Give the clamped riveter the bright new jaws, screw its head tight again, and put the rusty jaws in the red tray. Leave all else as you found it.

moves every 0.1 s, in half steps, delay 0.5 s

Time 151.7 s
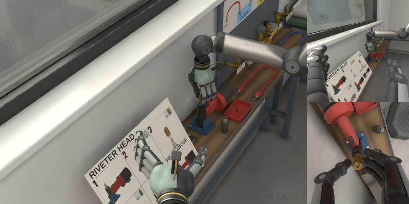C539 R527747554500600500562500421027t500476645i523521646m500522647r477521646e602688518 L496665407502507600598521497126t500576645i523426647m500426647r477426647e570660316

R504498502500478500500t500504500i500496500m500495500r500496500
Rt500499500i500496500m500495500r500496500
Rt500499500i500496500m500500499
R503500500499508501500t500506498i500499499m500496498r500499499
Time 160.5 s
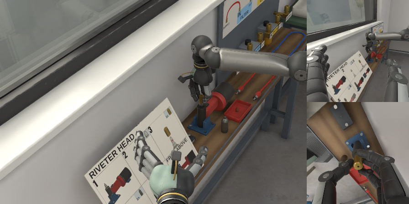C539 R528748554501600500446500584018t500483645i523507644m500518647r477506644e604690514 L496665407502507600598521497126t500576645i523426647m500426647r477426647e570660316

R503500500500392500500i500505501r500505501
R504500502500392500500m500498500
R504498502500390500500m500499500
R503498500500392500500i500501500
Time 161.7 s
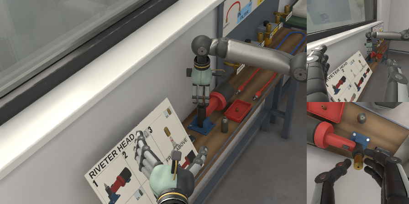C539 R527748554500600500493500400028t500476645i523521646m500522647r477521647e606691514 L496665407502507600598521497126t500576645i523426647m500426647r477426647e570660316

R503498500500394500500t500504500i500497500m500497500r500496500
R503498500500392500500t500505500i500495500m500495500r500495500
R503498500500416500500t500505500m500495500r500495500e488482522
R504498502499462499500t500505500i500495500m500495500r500495500
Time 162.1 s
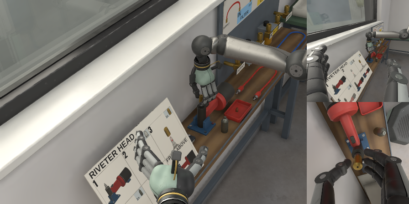C539 R527747554500600501570501428028t500476645i523521646m500522647r477521647e604689516 L496665407502507600598521497126t500576645i523426647m500426647r477426647e570660316

Rt500505500i500495500m500495500r500495500
Rt500503500i500498500m500498500r500499500
Rt500509496i500497498m500495498r500496498
R503498500499526501500t500518491i500493497m500490496r500492496
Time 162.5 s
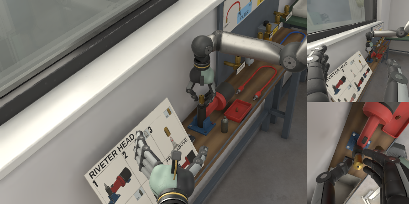C539 R527748554500600501600500501021t500479645i523518647m500519647r477517647e600685522 L496665407502507600598521497126t500576645i523426647m500426647r477426647e570660316

R503498500499568501500t500523488i500490496m500487494r500489495
R506498500500598500500m500486494
R506498500500608500500t500522489i500494497m500483493r500494498
R507498499500610500500m500482493
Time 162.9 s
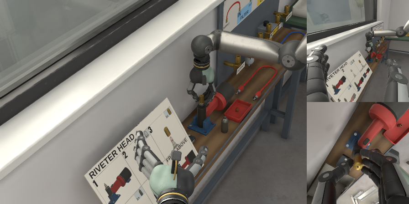C539 R527748554500600500600500510016t500482646i523514646m500516647r477513647e599684522 L496665407502507600598521497126t500576645i523426647m500426647r477426647e570660316

R507498499500610500500i500498500
R506498497500608500500t500520490
R506498497500610500500t500519491i500500501
R506498497500610500500t500518492m500482494r500501501
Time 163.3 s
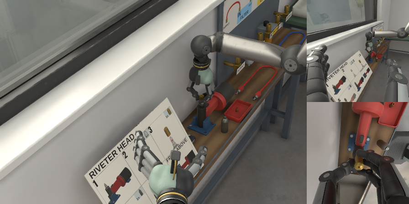C539 R527748554500600500590500457013t500486643i523505643m500517647r477503642e601687519 L495665407502507600598521497126t500576645i523426647m500426647r477426647e570660316

R504498496500610500500t500517492i500501500m500483494
R503498497500608500500t500515493i500502501r500502501
R503498497500608500500t500514494m500484494r500502501
R502498496500610500500t500513494i500502501r500502501
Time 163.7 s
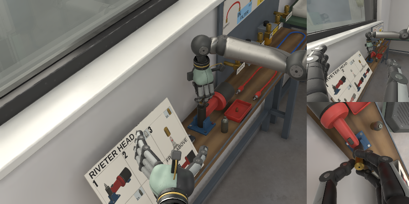C539 R527748555500600499530499405013t500487643i523503642m500517647r477501641e604690515 L496665407502507600598521497126t500576645i523426647m500426647r477426647e570660316

R500498497500610500500t500512495i500502501m500485495r500502501
R500498500500610500500t500512495r500502501
R500498500500610500500t500511495
R500498500500608500500i500502500m500486495
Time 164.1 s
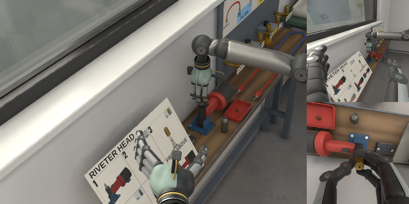C539 R528748555500600499450499413013t500487644i523504643m500518647r477502642e607692513 L496665407502507600598521496126t500576645i523426647m500426647r477426647e570660316

R499498501500610500500r500501500
R500498503500610500500
R500498503501608499500
R500498503501610499500t500513494i500499500m500485495r500499500e478486509
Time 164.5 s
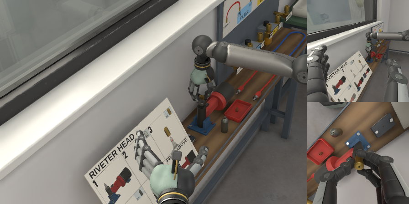C539 R528748554500600499402500478013t500486644i523506644m500517647r477504643e608692513 L496665407502507600598521497126t500576645i523426647m500426647r477426647e570660316

R501498504501610501500t500515494i500498500
R501498504501588501500t500507497i500499500m500492498
R503498506500548500500t500499500i500501500m500501500r500501500
R503498506500492500500i500502500
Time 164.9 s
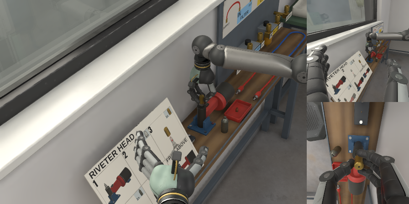C539 R528748554500600499418501557014t500486644i523507644m500517647r477505644e607692513 L496665407502507600598521497126t500576645i523426647m500426647r477426647e570660316

R503498506500436500500i500502500m500501500r500502500
R503498503501402499500t500500499i500502500m500501500r500502500
R503498503501392501500i500502500m500502500r500503500
R503498503501390501500t500496500i500506501m500505500r500506501
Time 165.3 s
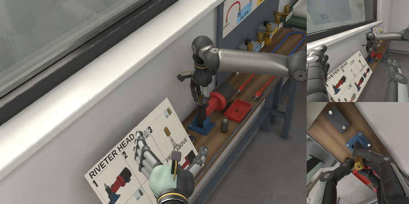C539 R527748553500600500473500596014t500485644i523506644m500517647r477504644e604690514 L496665407502507600598521497126t500576645i523426647m500426647r477426647e570660316

R503498503501390501500t500494500i500510502r500511502
R503498503500392500500t500493500i500510502m500502499r500511502
R503500500500392500500t500496500i500508502r500509502
R503500500500390500500t500499500m500499500r500506501
